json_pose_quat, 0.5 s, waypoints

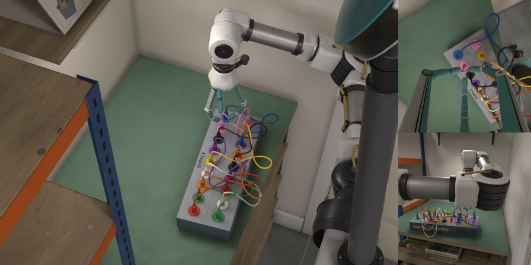R 477 -447 128, 0 0 -100, -59 81 0, 25, tips 0 -18 199, 17 10 199, -17 10 199. Base. Camera 99 602 1486, 24 -56 -79, -92 -39 -1
{"arm": {"position": [0.477, -0.447, 0.128], "rotation": [0.002, 0.311, -0.950, 0.000], "gripper": 0.025, "thumb": [0.000, -0.018, 0.199], "index": [0.017, 0.010, 0.199], "middle": [-0.017, 0.010, 0.199]}, "base": [0.000, 0.000, 0.000]}

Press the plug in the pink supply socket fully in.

{"arm": {"position": [0.477, -0.448, 0.103], "rotation": [0.000, 0.311, -0.950, -0.001], "gripper": 0.022, "thumb": [0.000, -0.017, 0.199], "index": [0.015, 0.008, 0.200], "middle": [-0.015, 0.009, 0.199]}}
